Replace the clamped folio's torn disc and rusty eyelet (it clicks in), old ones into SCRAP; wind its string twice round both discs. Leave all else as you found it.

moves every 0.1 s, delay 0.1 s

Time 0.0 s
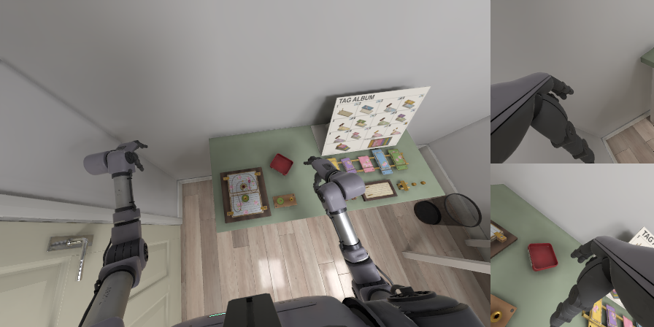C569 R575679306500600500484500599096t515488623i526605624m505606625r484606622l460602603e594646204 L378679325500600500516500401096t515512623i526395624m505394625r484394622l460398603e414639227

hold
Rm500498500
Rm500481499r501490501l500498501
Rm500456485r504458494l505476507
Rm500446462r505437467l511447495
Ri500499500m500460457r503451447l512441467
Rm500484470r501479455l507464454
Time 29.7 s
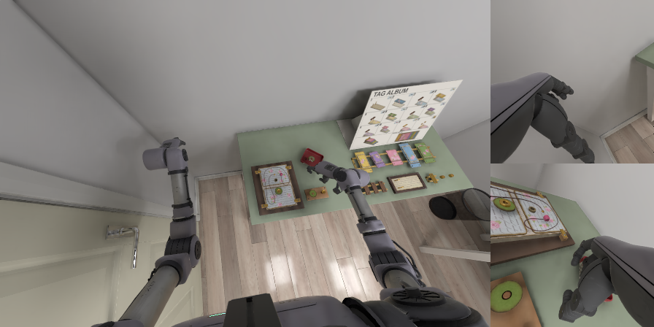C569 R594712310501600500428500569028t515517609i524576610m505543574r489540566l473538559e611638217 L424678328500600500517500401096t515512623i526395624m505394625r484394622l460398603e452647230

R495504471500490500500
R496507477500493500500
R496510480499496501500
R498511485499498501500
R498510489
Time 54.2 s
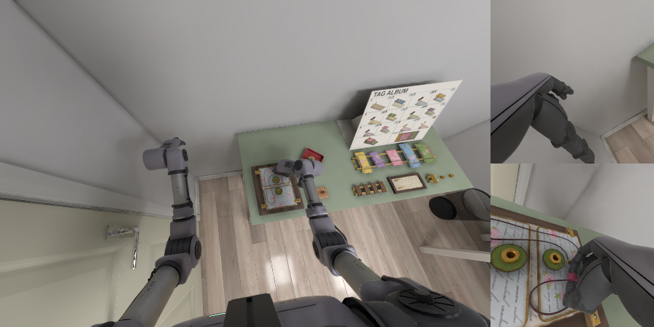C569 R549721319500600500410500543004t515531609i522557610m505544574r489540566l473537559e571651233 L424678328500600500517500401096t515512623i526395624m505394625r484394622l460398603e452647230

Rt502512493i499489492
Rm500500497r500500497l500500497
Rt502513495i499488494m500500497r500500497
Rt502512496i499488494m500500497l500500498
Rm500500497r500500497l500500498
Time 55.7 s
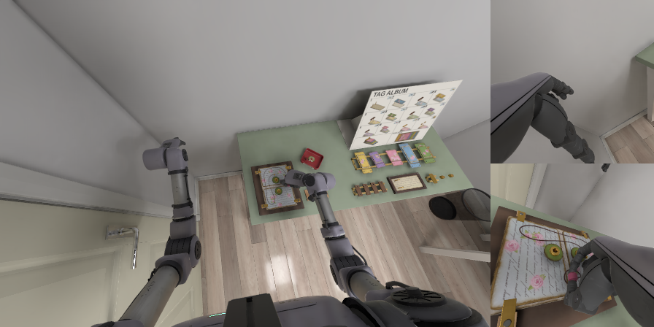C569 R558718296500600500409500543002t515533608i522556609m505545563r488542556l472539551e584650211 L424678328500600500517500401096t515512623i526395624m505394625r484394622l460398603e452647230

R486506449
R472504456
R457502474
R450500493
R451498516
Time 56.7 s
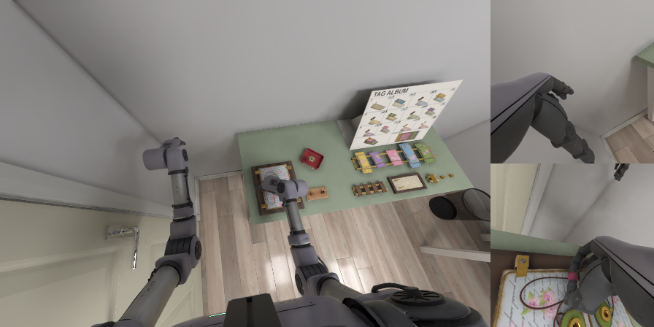C569 R528720301500600499409500542002t515533608i522556609m505545563r488543556l472539551e553653216 L424678328500600500517500401096t515512623i526395624m505394625r484394622l460398603e452647229

R500500556
R510501554
R525501548
R538500535
R549500515
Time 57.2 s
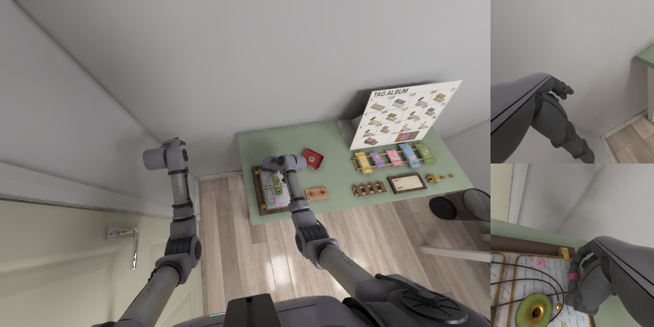C569 R536720326500600499409500542002t514534607i522556609m505545563r488543555l472540551e560649242 L424678328500600500517500401096t515512623i526395624m505394625r484394622l460398603e452647229

R551500493
R545501471
R534501458
R522501449
R514501444
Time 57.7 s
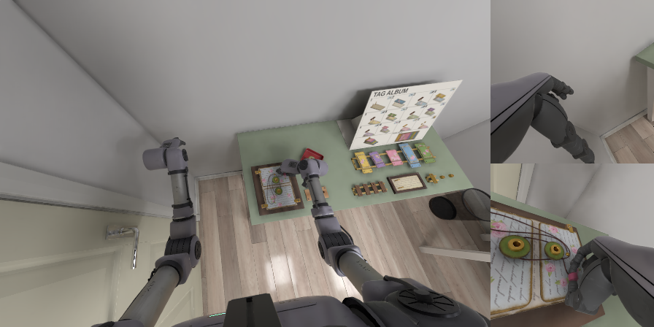C569 R556720313500600500410500543002t514534607i522556609m505545563r488543555l472540551e578651228 L424678328500600500517500401096t515512623i526395624m505394625r484394622l460398603e452647230

R508500442
R504500443
R495500444
R483501447
R466501461
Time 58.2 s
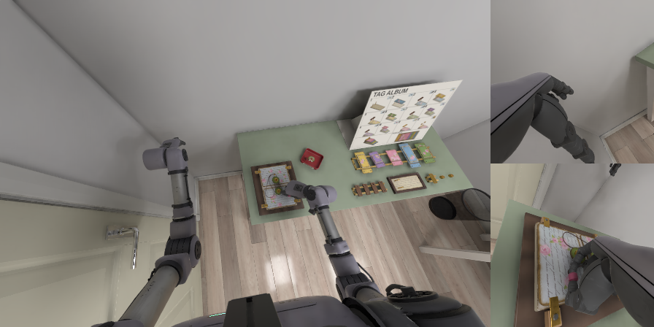C569 R556720284500600500410500543002t514534607i522556609m505545563r488543555l472540551e583649199 L424678328500600500517500401096t515512623i526395624m505394625r484394622l460398603e452647230

R454500476
R449499500
R452498520
R462498538
R473499548
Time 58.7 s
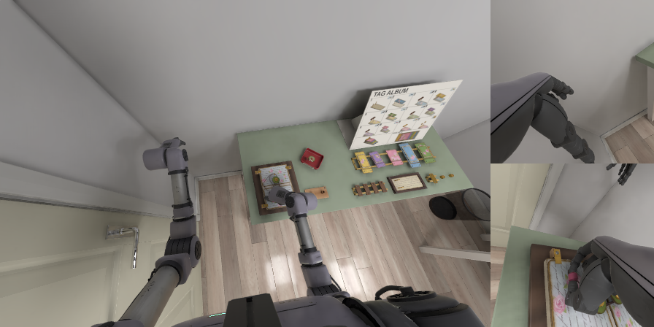C569 R533719286500600500410500543002t514534607i522556609m505545563r488543555l472540551e558652200 L424678328500600500517500401096t515512623i526395624m505394625r484394622l460398603e452647230

R484499554
R489500556
R494500558
R500501558
R514500552
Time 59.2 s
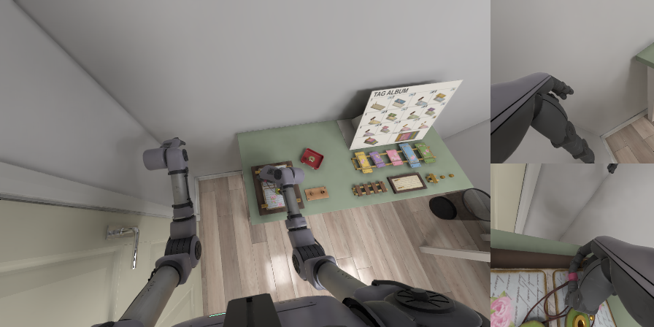C569 R527720314500600499409500542002t514534607i522556609m505545563r488543555l472540551e553652229 L424678328500600500517500401096t515512623i526395624m505394625r484394622l460398603e452647230

R527500546501501500500
R541500529501505500500
R550500512500510500500
R552501492500515500500
R551501482500518500500
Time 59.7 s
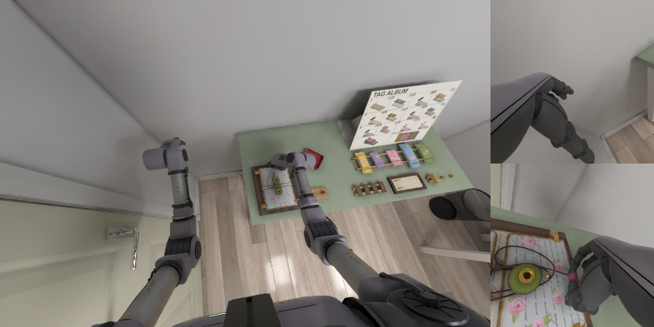C569 R548720327500600499416500554002t514534607i522556609m505545563r488543555l472540551e568650239 L424678328500600500517500401096t515512623i526395624m505394625r484394622l460398603e452647229

R549501479500519500500
R551500482500519500500
R552500485501519500500
R552501486501519500500
R554501487500520500500
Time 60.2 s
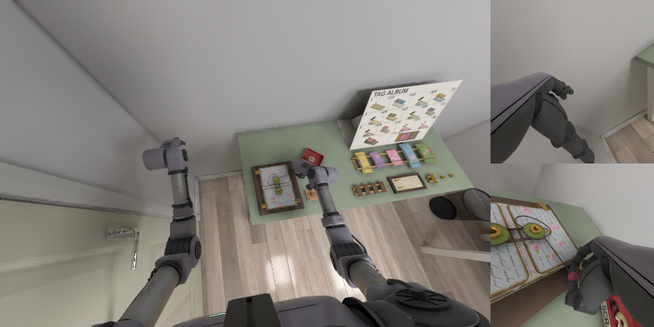C569 R574720318499600500439500579002t514534607i522556609m505545563r488543555l472540551e587649223 L424678328500600500517500401096t515512623i526395624m505394625r484394622l460398603e452647230

R554500488500519500500
R550501489500518500500
R545503489500516499500
R537509493500514499500
R530514496500511500500
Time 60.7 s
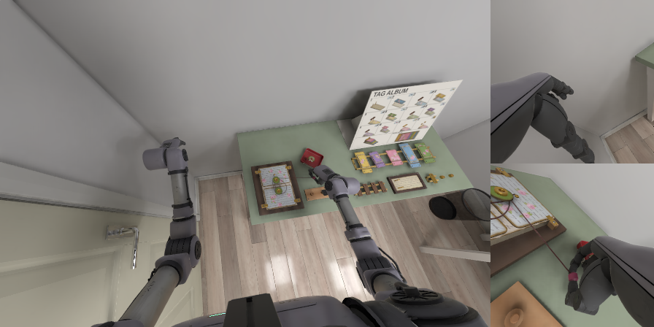C569 R599721313500600500465500594002t514534607i522556609m505545563r488543555l472540551e601644216 L424678328500600500517500401096t515512623i526395624m505394625r484394622l460398603e452647230

R523515499500509500500
R516512500500506499500
R509508500500503499500
hold
hold
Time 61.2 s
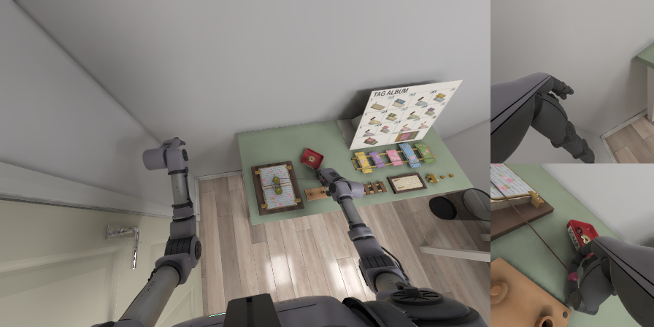C569 R606727313500600500474500597002t514534607i522556609m505545563r488543555l472540551e602643218 L424678328500600500517500401096t515512623i526395624m505394625r484394622l460398603e452647230

R500500500500500500500
R500500500
hold
R502500501
R504501501
R506502500
R506502500
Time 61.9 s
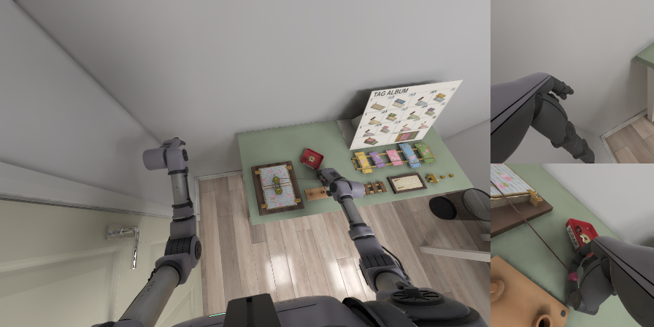C569 R607727313500600500474500597002t514534607i522556609m505545563r488543555l472540551e602643218 L424678328500600500517500401096t515512623i526395624m505394625r484394622l460398603e452647230

R506501500
R506500501
R506500500
R506500500
R500500500
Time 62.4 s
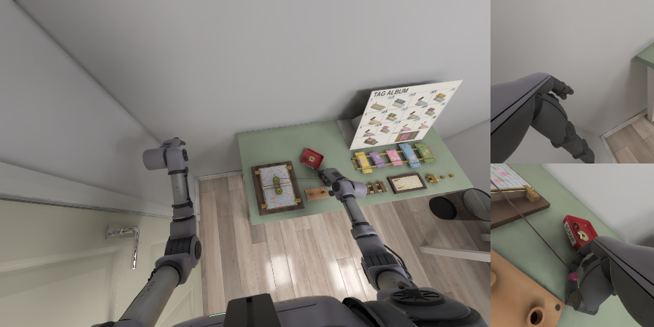C569 R610727313499600500474500597002t514534607i522556609m505545563r488543555l472540551e603642219 L424678328500600500517500401096t515512623i526395624m505394625r484394622l460398603e452647230

hold
hold
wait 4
R500501499
R499502499
R499502500
